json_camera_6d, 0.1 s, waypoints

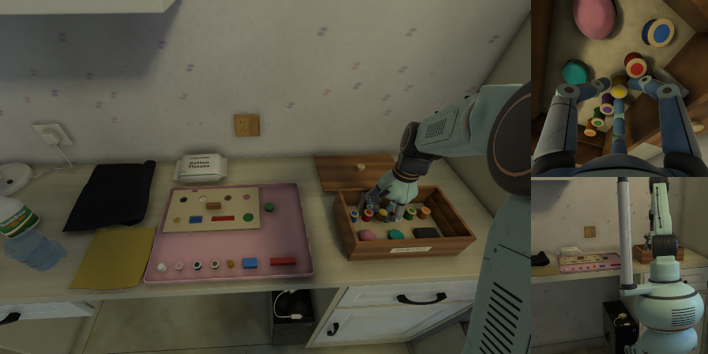R 338 100 700, 0 70 71, -5 -71 70, 31, tips 0 -24 146, 20 11 146, -21 11 147. Base. Head -3 46. Camera 617, 0 -70 -72
{"arm": {"position": [0.338, 0.100, 0.700], "rotation": [-0.999, 0.034, -0.039, -0.051, -0.709, 0.704], "gripper": 0.031, "thumb": [0.000, -0.024, 0.146], "index": [0.020, 0.011, 0.146], "middle": [-0.021, 0.011, 0.147]}, "base": [0.000, 0.000, 0.000], "head": [-0.049, 0.798]}

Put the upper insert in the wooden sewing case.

{"arm": {"position": [0.335, 0.082, 0.682], "rotation": [-0.999, 0.037, -0.036, -0.051, -0.711, 0.701], "gripper": 0.034, "thumb": [0.000, -0.027, 0.146], "index": [0.023, 0.013, 0.146], "middle": [-0.023, 0.013, 0.147]}, "base": [0.000, 0.000, 0.000], "head": [-0.050, 0.798]}
